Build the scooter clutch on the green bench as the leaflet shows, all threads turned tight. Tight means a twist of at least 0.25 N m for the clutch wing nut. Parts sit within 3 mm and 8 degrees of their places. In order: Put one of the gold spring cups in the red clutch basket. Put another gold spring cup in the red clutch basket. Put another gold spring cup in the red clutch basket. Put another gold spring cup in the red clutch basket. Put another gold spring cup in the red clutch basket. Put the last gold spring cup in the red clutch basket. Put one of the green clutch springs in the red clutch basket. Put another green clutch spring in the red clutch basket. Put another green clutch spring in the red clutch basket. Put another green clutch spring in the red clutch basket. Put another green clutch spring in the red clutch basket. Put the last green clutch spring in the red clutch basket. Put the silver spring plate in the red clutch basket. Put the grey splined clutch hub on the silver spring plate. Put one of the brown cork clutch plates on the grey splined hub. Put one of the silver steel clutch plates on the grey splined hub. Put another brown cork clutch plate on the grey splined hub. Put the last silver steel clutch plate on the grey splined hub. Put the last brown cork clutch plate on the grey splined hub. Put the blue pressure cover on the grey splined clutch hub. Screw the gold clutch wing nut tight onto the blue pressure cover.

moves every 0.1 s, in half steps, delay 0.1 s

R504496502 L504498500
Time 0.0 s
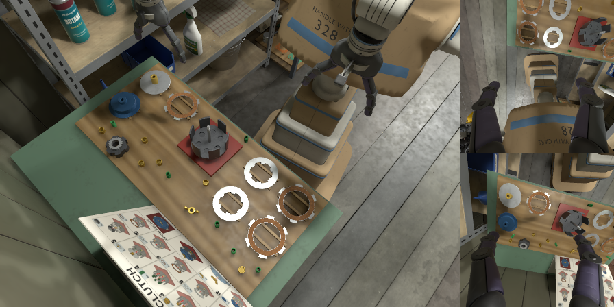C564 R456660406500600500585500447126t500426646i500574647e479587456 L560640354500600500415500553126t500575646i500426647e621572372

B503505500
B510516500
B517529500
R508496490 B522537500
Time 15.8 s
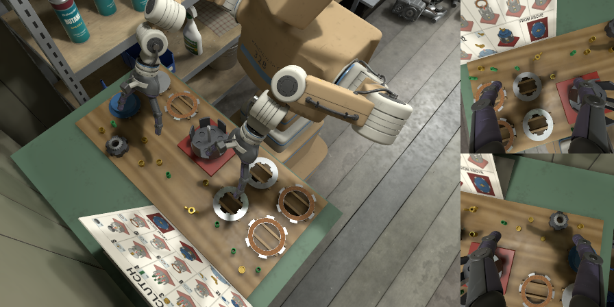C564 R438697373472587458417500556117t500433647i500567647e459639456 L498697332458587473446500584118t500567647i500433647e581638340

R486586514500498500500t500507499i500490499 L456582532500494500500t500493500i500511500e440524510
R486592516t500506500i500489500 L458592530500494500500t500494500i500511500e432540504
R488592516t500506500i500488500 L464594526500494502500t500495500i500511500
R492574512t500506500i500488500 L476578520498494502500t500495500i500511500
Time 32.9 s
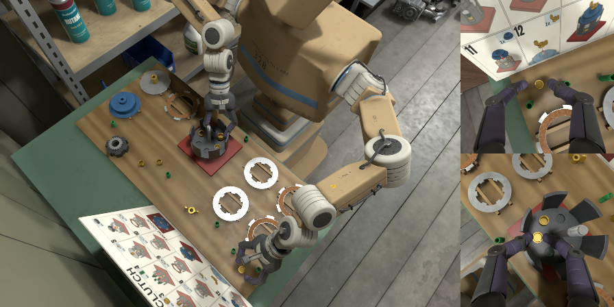C564 R497722375503587450400500493014t500485646i500516646e462642450 L514726274455587477455500589033t500525646i500476647e590657325

hold
R498498502
hold
hold
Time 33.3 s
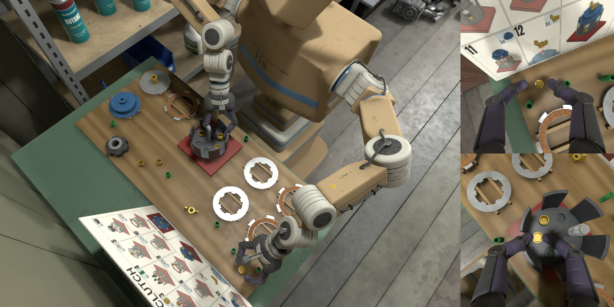C564 R496722375503586450400500493014t500485646i500516646e462642450 L514726274455587477455500589033t500525646i500476647e590657325

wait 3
R500496504 L498494504
R498498504 L498494506
R498498504
R500498504
hold
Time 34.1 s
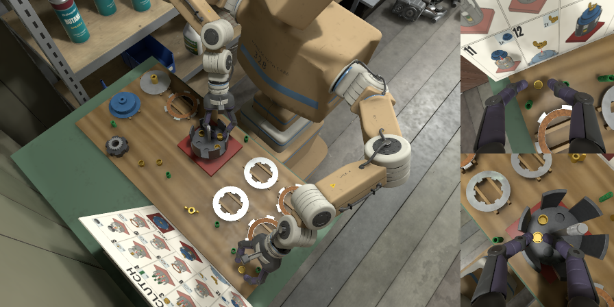C564 R496722375503586450400500493014t500485646i500516646e462642450 L513726275455587477455500589033t500525646i500476647e590657325

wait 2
R502500504
R502504504
R502508504
R500508504
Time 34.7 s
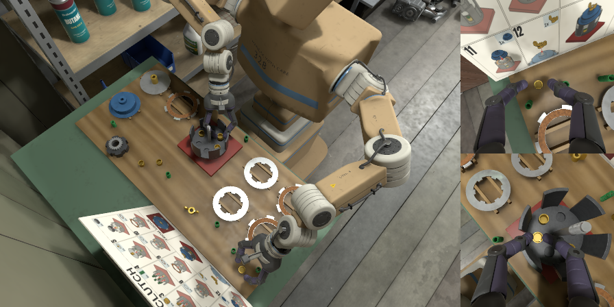C564 R496723375503586450400500493014t500485646i500516646e462642450 L514726275455587477455500589033t500525646i500476647e590657325

R500504502
R500500502
hold
hold
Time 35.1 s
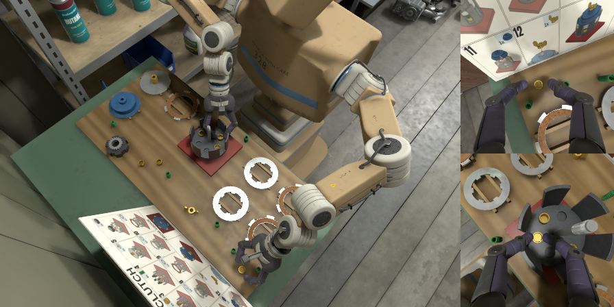C564 R496724375503586450400500493014t500485646i500516646e462643450 L514726275455587477455500589033t500525646i500476647e590657325

Rt500503499i500494498 L500514504t500497499i500504499
Rt500501500i500499500 L500530506t500494498i500509497
Rt500498500i500502500 L502536506t500498499i500503499
R500494504t500497500i500503500 L502530504t500496499i500506498
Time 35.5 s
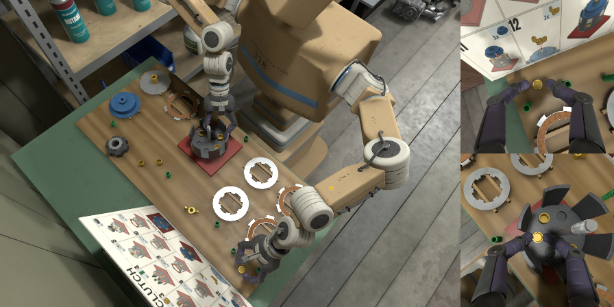C564 R496724375503586450400500493015t500485646i500517647e461643450 L513730275455587477455500589024t500521645i500481645e590659324

R502476504 L500518504t500498501i500502501
R502452506
R500434510t500498500 Lt500498501i500501502
R496424512e510464534 Lt500496501i500503501
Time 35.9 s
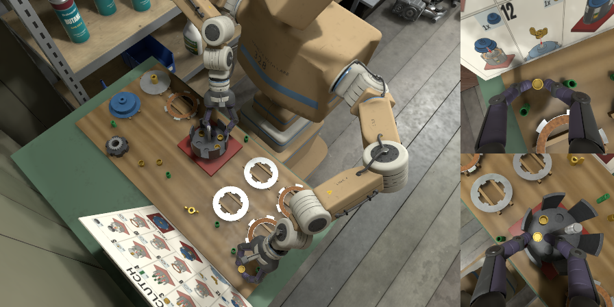C564 R497718376503586450400500493020t500482646i500519647e462641452 L513734275455587477455500589019t500519646i500483646e590661323

R488414518e508462544 L502496502t500496500i500504500
R478412522t500494500i500505500e500468548 Lt500499500i500502500
R448434510500502498500e488486538 Lt500497499i500505498
R420462492500504498500 L500492504t500494497i500510496
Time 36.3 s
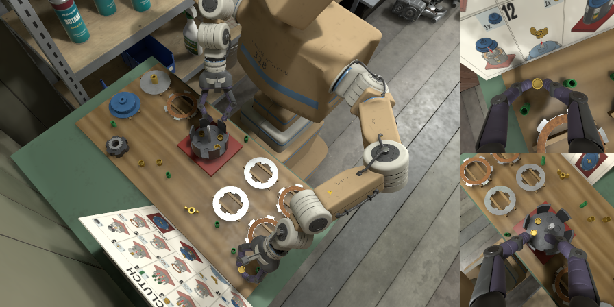C564 R493700379503586449400500493027t500478646i500521647e463633461 L514734275455587477455500589017t500517646i500484647e590661323

R406496476500504500500 L498470510t500492497i500512495
R402516466500506502500i500501500 L496444520500502500500t500492497i500512496
R402524464500506502500 L494426546500506500500
R406524464500506500500 L490426574500508500500
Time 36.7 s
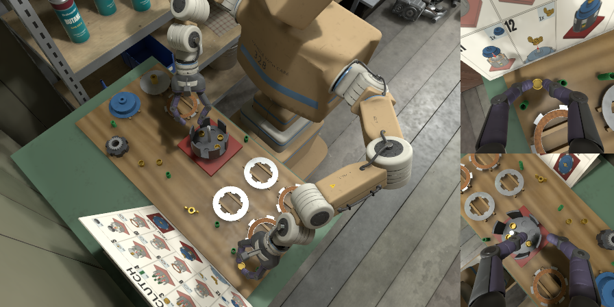C564 R473701373502587450400500497032t500475646i500524647e458636463 L513727278455587478456500590014t500516646i500486646e591658324

R408528466500506500500 L488442594500512498500
R408534464498506502500 L486462606500514498500
R408544464498506502500 L484472612502514500500
R414552466498506502500 L482474614502516500500
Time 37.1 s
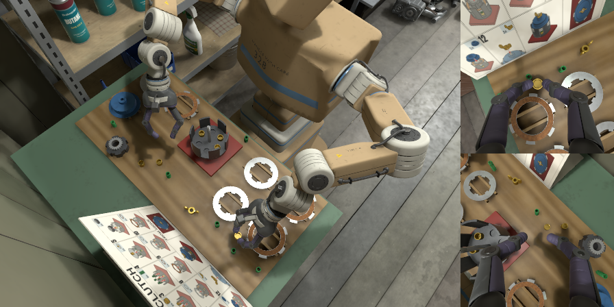C564 R453708365500587450400501500033t500475646i500524647e455642458 L510716298453586481464501593014t500516646i500486647e595650327

R420560468498506502500 L482474614502516498500e492472518
R428566470498506502500 L482474616500516498500
R446558478498506502500 L484476614500516500500
R464546486 L484474614502516500500
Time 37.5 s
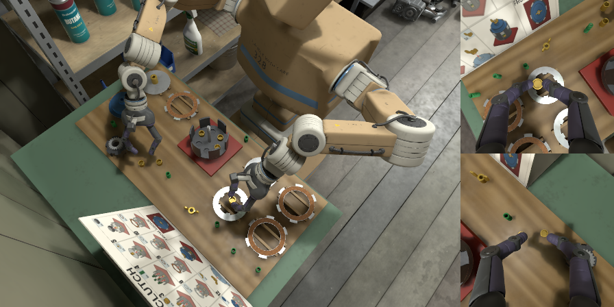C564 R436721358498587451400501504033t500475646i500524647e454653449 L506711321452587486474501597014t500516646i500486647e595645331

R482526492 L484474614502516500500
L484474614502516500500
R500498502 L484476612502516500500
R502496502500502500500 L484476610502516500500e464470536
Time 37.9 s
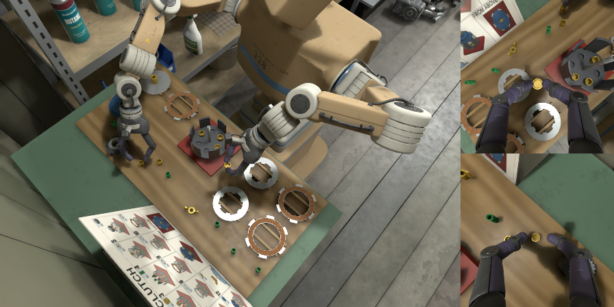C564 R432726356497587450400500505033t500475646i500524647e454659446 L502706345451587492485501599014t500516646i500486647e591639336

R502498502 L482476614500516500500
L484476612500514500500
L480486606502514500500
L474500598502514500500
